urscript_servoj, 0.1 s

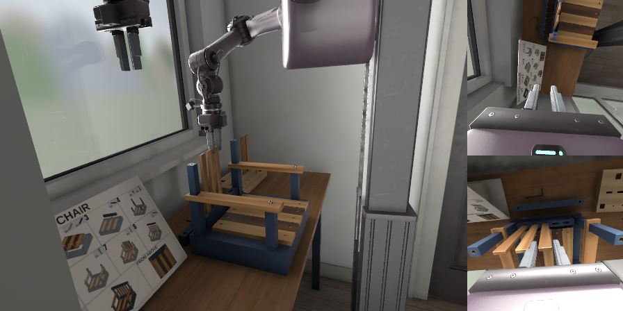R joints 86 31 -112 109 -67 -11 -6, 391 -105 307, 1 0 -100, -15 -99 0, 33. L joints 138 39 -125 110 -76 33 -120, 456 191 581, 0 0 -100, -100 8 0, 22. Torso joints 947. Base. Camera 57 740 546, 29 -91 -29, -96 -28 -7
servoj([1.4997, 0.5478, -1.9599, 1.8963, -1.1768, -0.1987, -0.1027]) # right
rq_move(179) # right
servoj([2.4067, 0.6720, -2.1788, 1.9186, -1.3204, 0.5715, -2.0961]) # left
rq_move(203) # left
set_torso([0.947])
set_base([0.000, 0.000, 0.0000])

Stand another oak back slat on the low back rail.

servoj([1.4997, 0.5475, -1.9602, 1.8970, -1.1772, -0.2001, -0.1015]) # right
rq_move(170) # right
set_base([0.000, 0.000, -0.0002])
